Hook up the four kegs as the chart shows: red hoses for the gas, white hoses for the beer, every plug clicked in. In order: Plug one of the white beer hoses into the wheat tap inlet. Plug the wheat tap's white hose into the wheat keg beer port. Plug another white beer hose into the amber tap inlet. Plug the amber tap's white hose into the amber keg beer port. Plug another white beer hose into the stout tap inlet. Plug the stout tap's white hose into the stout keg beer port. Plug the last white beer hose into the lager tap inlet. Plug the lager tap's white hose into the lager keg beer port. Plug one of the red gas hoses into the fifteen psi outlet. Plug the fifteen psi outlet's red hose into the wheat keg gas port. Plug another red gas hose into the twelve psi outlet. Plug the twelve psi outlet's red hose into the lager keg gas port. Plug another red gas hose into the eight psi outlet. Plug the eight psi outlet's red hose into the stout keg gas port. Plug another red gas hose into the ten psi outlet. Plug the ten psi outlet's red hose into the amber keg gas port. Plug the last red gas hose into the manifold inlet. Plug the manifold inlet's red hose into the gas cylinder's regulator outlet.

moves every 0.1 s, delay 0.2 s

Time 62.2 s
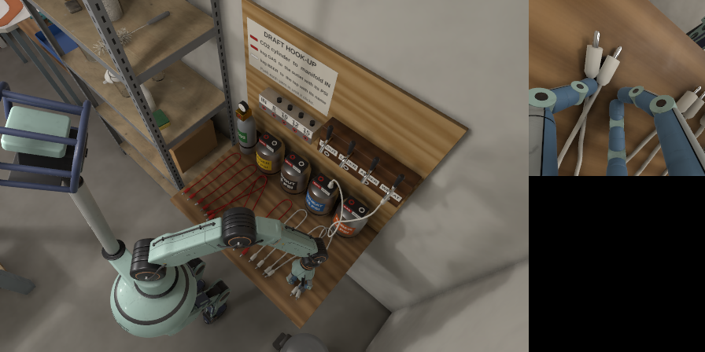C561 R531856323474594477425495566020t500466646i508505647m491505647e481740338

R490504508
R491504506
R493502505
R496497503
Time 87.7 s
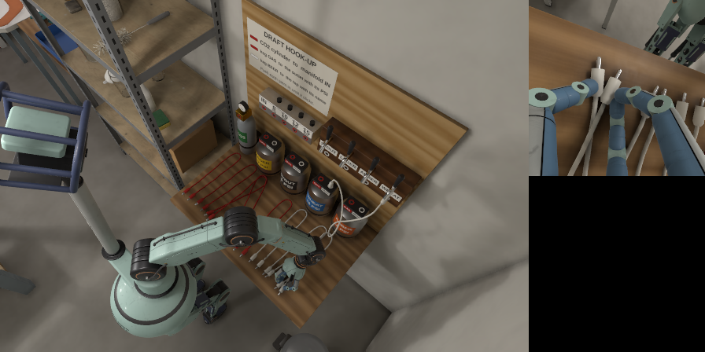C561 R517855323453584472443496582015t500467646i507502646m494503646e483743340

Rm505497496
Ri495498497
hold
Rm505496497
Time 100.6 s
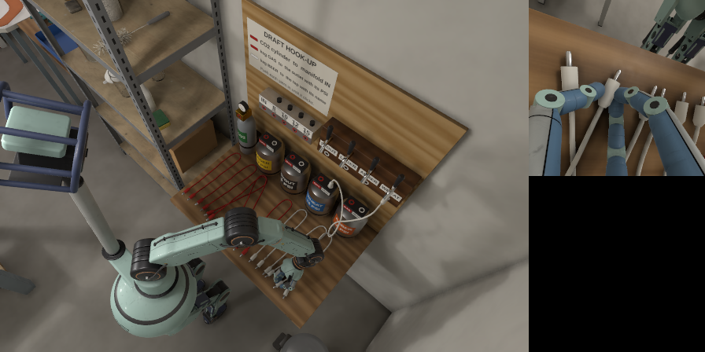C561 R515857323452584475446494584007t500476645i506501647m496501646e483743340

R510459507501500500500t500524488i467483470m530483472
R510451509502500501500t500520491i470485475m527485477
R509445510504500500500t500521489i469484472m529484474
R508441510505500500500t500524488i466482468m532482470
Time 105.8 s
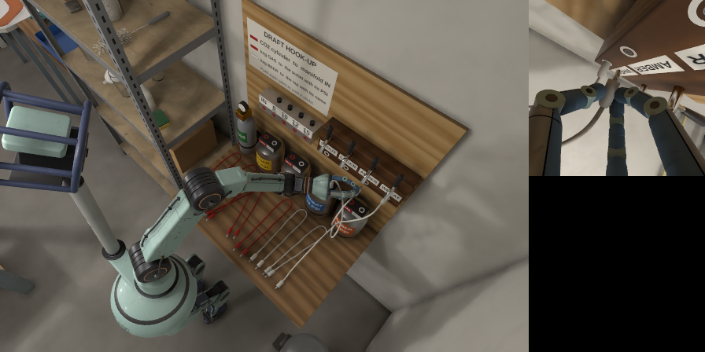C561 R581764382598491483492401509007t500477645i506501647m496502646e455719360

Rt500520491
hold
hold
hold
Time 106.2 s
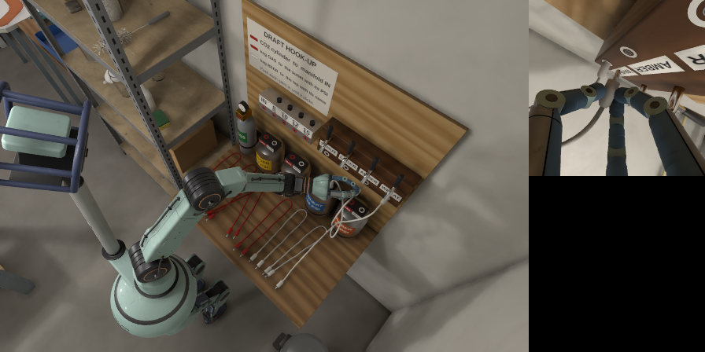C561 R581764382598491483492401509007t500477645i506501647m496502646e455719360

hold
hold
hold
hold
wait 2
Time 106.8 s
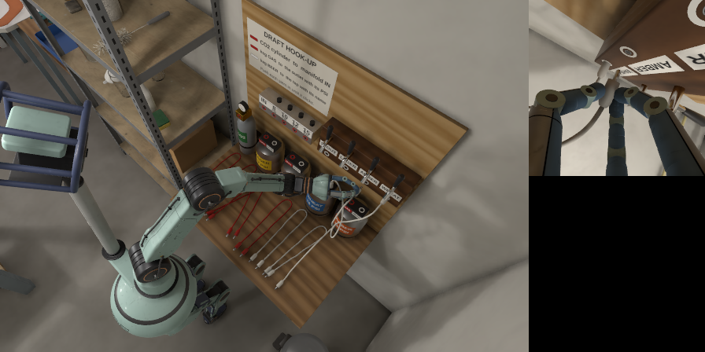C561 R581764382598491483492401509007t500476645i506501647m496502646e455719360

hold
hold
hold
hold
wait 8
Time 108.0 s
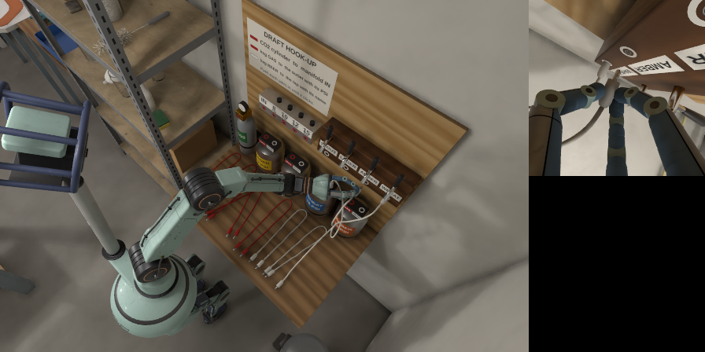C561 R581764382598491483492401509007t500476645i506501647m496502646e455719360

R504500504501500500500
R507500507502500500500
R509500509502500500500
R508500509502499500500
R506500507
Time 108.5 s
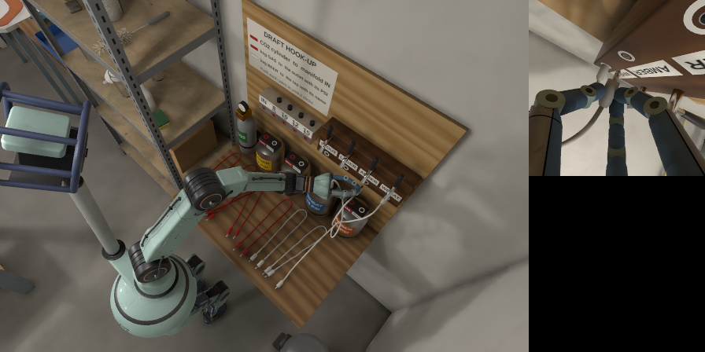C561 R582764383598491483492401507007t500476645i506501647m496502646e456720361

R505500505
R503499504
R502500503
hold
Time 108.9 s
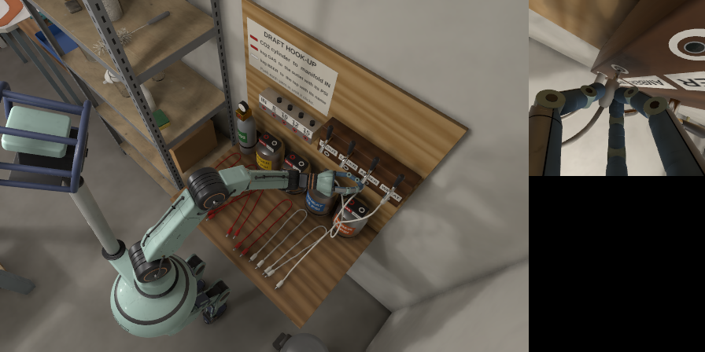C561 R585764386598492484492400505007t500476645i506501647m496502646e458722362

hold
R503500502
R505500505
R506500507t500523488i467483470m530483472
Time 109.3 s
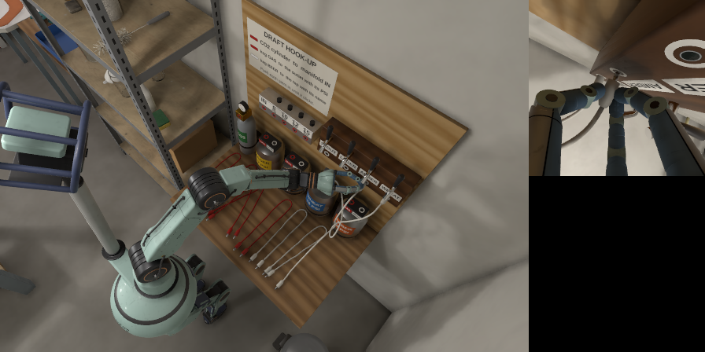C561 R585764387598492484492400505007t500476645i506501647m496502646e459723363

R507500508t500526486i465482466m533482468
R507500507t500529484i462480461m536480463
R507501507
R508501507
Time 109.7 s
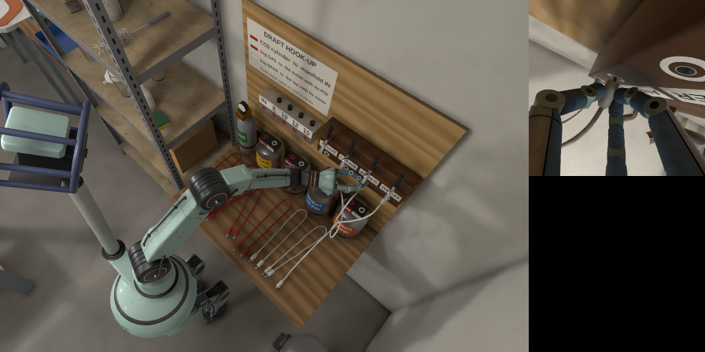C561 R587764388598492483493400506006t500477645i505501647m495502646e460724364

R508501507
hold
R506501505t500528484
hold
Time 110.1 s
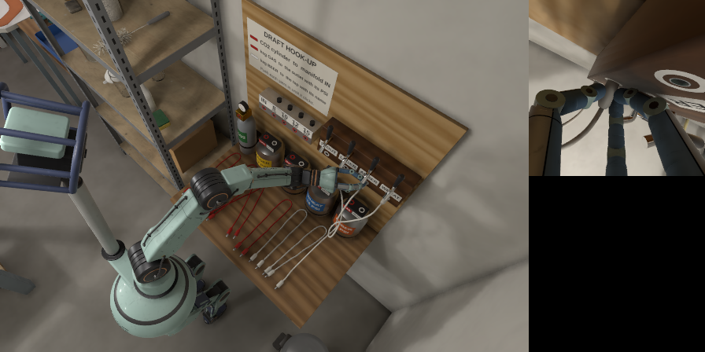C561 R588764389598492483493400506006t500477645i504501647m495502646e460725364

hold
hold
hold
R504500503
R502500501
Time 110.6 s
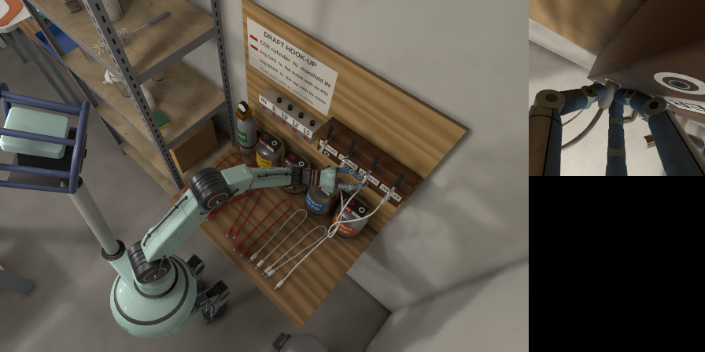C561 R588764390598492483493400506006t500477645i504501647m495502646e460725364

Ri463480461
hold
hold
Rt500491500i493497494m505498496
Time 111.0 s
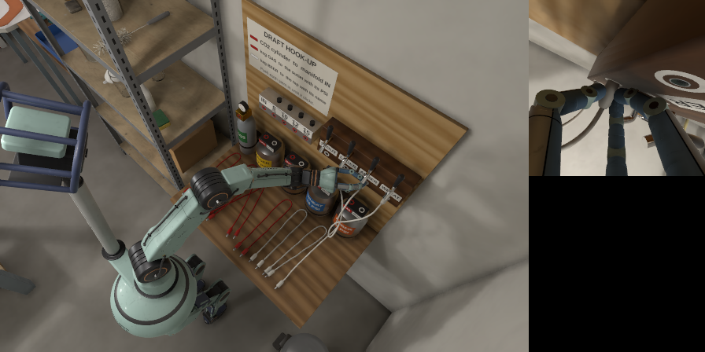C561 R588764389598492483493400506006t500477645i505501647m495502646e460725364

Rt500482500i504504500m496503501
Rt500482499
Rt500489499i506508501
Rt500504500i510510502m501501499
Rt500510501i512510503
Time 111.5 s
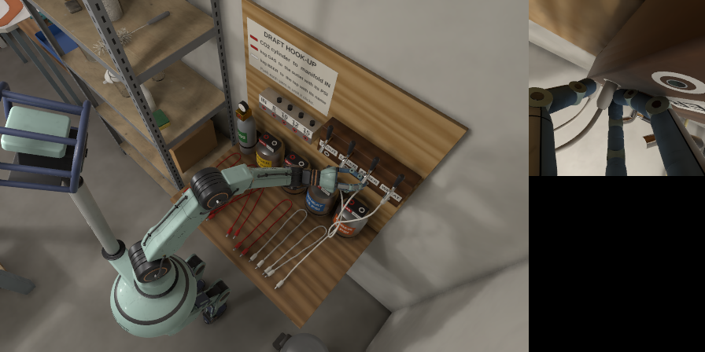C561 R588764390598492484492400506019t500462644i504502645m491504647e460725364

Rt500509501i516510506
Rt500505500i518508507
Rt500502500i517503507
Ri516500506
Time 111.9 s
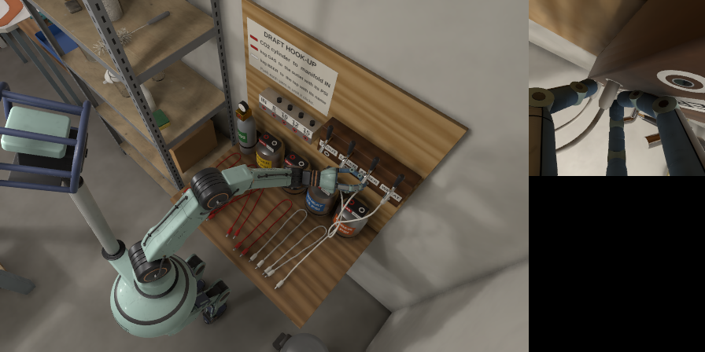C561 R588764389598492484492400505018t500468645i506507644m491505647e460725364

R502500503i515497505
Ri514496504
R501501503i514496504
R490503504i514496504
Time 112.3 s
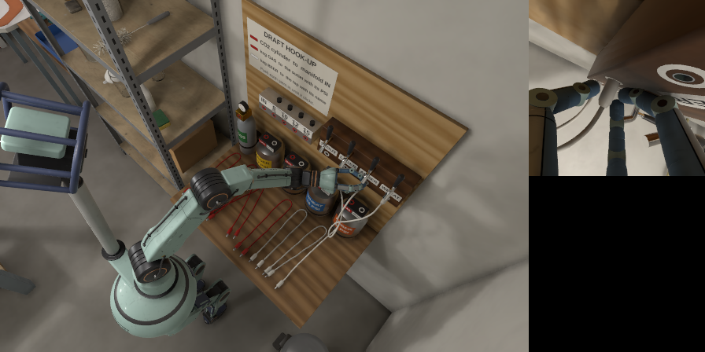C561 R588764389598491484492400505018t500470645i508505647m491505646e460725364

R476504504i513497503
R463502495i507500500
R455501486498499501500t500499501i494503498
R452500493494492503500t500498501i490503497
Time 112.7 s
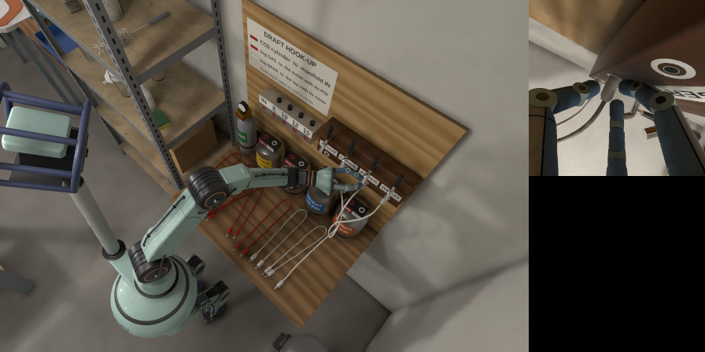C561 R583764390598491484492400505024t500470645i519501650m491505646e457722364

R451500507489485506500t500498501i491502497
R451503516485481509500t500498501i494501498
R452506519482479511500
R454512516480479511500
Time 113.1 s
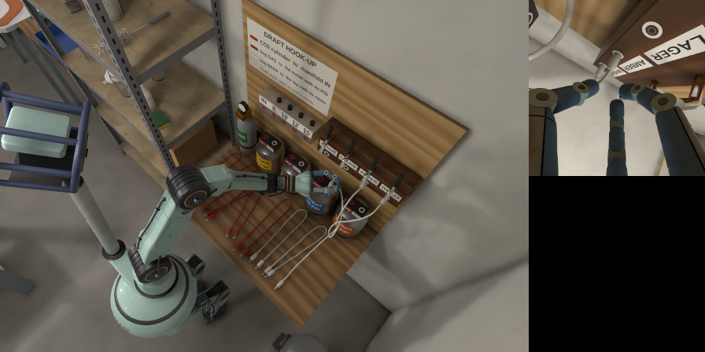C561 R563765389600495496495401513020t500468646i512504647m492505646e444710358

R455517511478480511500
R457521505477480512500
R460525499475481512500
R464529491474483512500
